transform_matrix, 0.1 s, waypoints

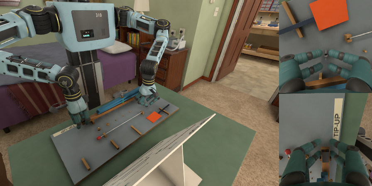R 385 -253 823, 0 1 -100, -100 0 0, 19, tips 19 -17 131, 19 18 131, -19 18 131, -19 -18 131. L 472 77 805, 0 0 -100, -30 -95 0, 11, tips 19 14 109, 19 -14 109, -19 -14 109, -19 14 109. Base. Camera 883 -379 1274, -60 58 -54, 68 73 3
right matrix: -0.005 -1.000 0.000 0.385 -1.000 0.005 0.010 -0.253 -0.010 0.000 -1.000 0.823; gripper: 0.019; thumb: 0.019 -0.017 0.131; index: 0.019 0.018 0.131; middle: -0.019 0.018 0.131; ring: -0.019 -0.018 0.131
left matrix: 0.953 -0.304 -0.002 0.472 -0.304 -0.953 0.002 0.077 -0.003 -0.001 -1.000 0.805; gripper: 0.011; thumb: 0.019 0.014 0.109; index: 0.019 -0.014 0.109; middle: -0.019 -0.014 0.109; ring: -0.019 0.014 0.109
base: 0.000 0.000 0.000

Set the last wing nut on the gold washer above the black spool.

right matrix: -0.005 -1.000 -0.003 0.385 -1.000 0.005 -0.003 -0.253 0.003 0.003 -1.000 0.824; middle: -0.019 0.011 0.129; ring: -0.019 -0.011 0.129
left matrix: 0.956 -0.293 0.001 0.471 -0.293 -0.956 0.002 0.077 0.001 -0.002 -1.000 0.789; gripper: 0.012
base: 0.001 0.000 0.000
